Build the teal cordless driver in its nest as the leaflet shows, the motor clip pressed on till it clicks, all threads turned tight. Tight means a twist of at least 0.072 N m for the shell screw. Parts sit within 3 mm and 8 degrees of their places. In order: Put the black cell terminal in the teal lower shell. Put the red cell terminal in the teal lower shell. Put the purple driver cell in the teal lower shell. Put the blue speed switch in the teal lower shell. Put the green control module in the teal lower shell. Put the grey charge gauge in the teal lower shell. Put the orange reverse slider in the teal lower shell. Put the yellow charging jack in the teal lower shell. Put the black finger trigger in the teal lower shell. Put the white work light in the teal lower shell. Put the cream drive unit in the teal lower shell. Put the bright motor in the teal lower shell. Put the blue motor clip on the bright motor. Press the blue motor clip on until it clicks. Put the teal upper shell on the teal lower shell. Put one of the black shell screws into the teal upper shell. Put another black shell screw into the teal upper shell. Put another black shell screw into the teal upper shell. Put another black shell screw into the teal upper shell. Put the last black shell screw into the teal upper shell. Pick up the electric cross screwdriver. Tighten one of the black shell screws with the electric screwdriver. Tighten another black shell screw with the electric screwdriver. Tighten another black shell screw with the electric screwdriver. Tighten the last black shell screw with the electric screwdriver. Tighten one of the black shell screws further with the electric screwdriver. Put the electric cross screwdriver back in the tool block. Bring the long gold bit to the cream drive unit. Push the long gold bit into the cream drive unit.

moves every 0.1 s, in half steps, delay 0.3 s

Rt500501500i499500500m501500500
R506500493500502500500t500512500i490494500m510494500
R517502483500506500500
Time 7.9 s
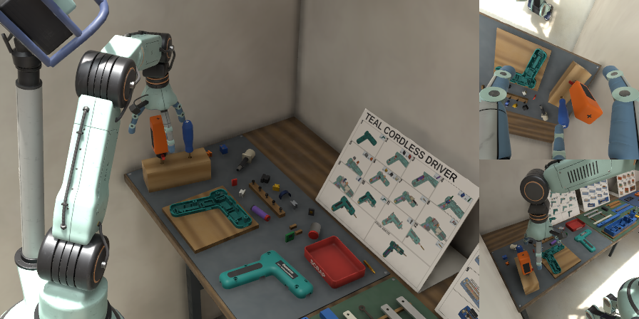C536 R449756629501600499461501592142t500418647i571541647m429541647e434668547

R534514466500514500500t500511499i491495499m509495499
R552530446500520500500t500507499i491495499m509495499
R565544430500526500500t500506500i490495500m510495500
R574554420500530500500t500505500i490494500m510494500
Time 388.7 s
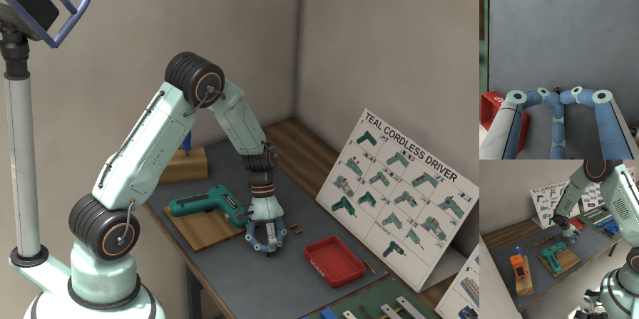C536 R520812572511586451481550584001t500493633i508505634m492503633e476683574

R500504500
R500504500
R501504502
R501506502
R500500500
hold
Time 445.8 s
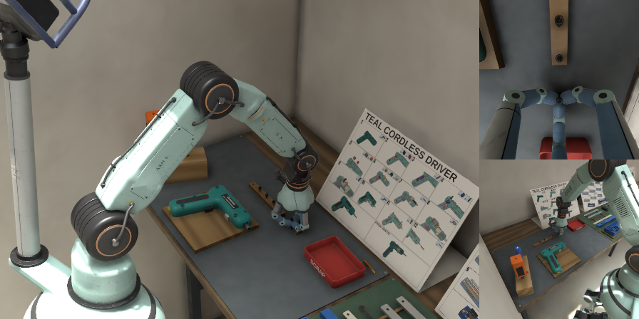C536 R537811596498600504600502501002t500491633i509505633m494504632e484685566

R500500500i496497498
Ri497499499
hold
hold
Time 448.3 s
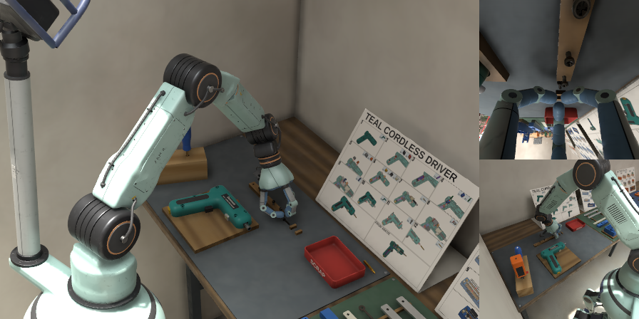C536 R533807601528587459596475513009t500488632i510506632m489506633e474689583

R505512496500496500500
R507516495500496500500
R505518496500496500500
R501514497
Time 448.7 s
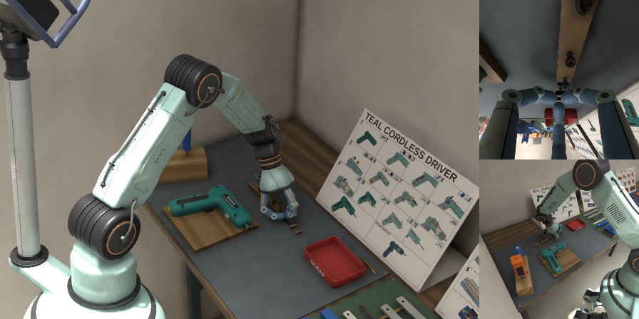C536 R533808601529587459596475514009t500488632i510506632m489506633e474690583

R500510500
R500504500
hold
hold
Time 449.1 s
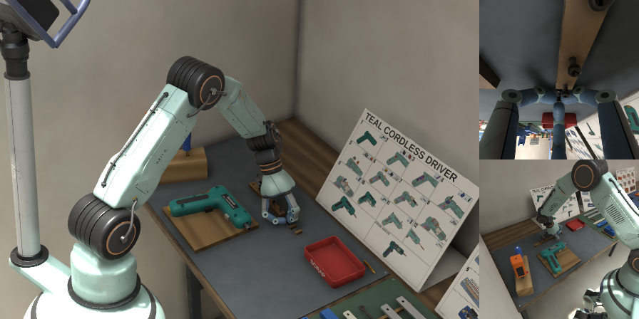C536 R534812600530587460595475516009t500488632i510506632m489506633e476691584

R500502500
R500504500
R500506500
R500506500
R500500500
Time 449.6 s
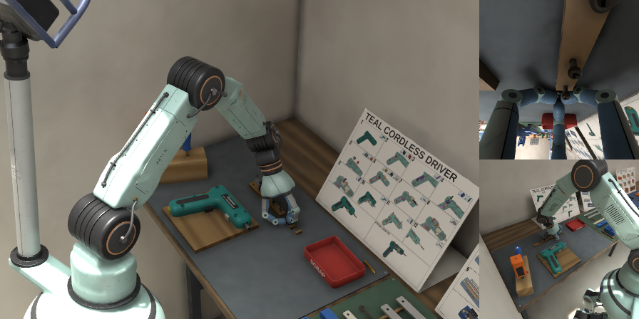C536 R534812600530587460595475516009t500488632i510506632m489506633e476692584

Rt500499501i501500501
hold
hold
hold
hold
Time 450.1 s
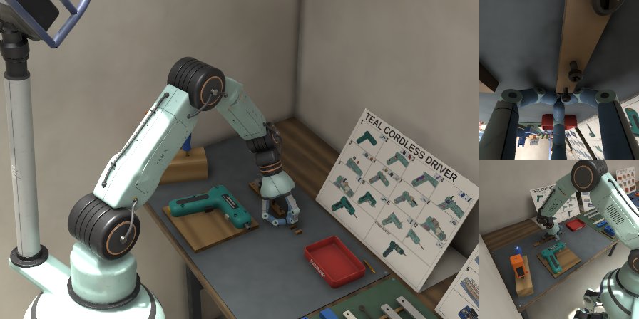C536 R534812600530587460595475516009t500488632i511506633m489506633e476692584

Rt500503501i497498500m503498500
Rt500505500i496497500m505498500
R500502500i496497500m505498500
Rt500505500i495497500m505498500
Rt500501499i498499498m501499498
R500502500t500502498i497498497m502499497
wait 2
